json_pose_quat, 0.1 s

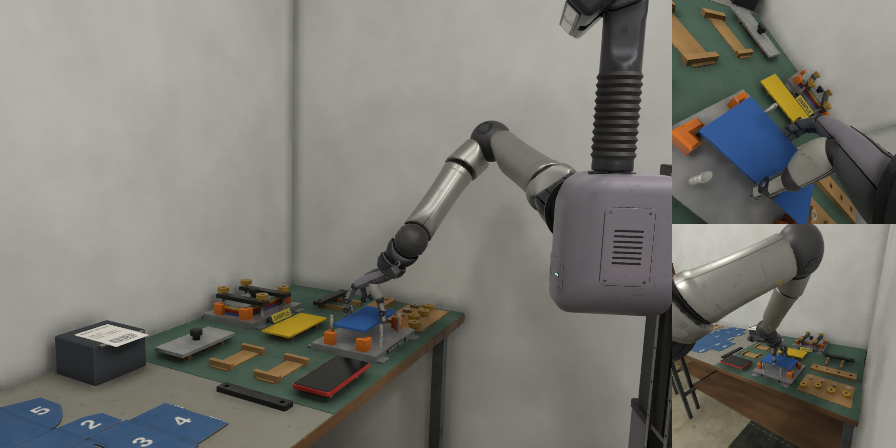R 453 -288 911, 0 0 -100, 92 -38 0, 71, tips 12 -4 105, 20 79 105, 5 80 105, -8 36 47. Base. Camera 361 1003 1307, 12 -98 -15, -99 -13 2
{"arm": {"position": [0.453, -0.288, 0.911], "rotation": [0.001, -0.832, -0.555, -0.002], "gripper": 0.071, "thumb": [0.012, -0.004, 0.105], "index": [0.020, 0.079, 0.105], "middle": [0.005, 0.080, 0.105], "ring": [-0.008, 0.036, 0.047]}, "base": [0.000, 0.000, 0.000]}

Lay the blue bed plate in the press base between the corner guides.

{"arm": {"position": [0.453, -0.287, 0.902], "rotation": [-0.001, -0.833, -0.553, -0.007], "gripper": 0.056, "thumb": [0.013, 0.014, 0.106], "index": [0.019, 0.069, 0.106], "middle": [0.005, 0.072, 0.105]}}
